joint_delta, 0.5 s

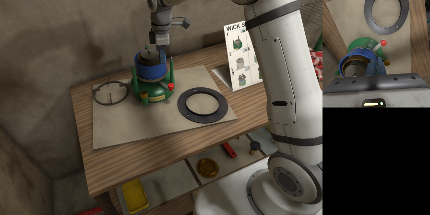R joints -8 31 87 0 60 -63, 641 83 224, 2 1 -100, -94 34 -1, 8. Torso joints 478. Base. Camera -30 349 697, 65 -24 -72, -39 -92 -5

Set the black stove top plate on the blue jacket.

R581460626498418633511 B500500500
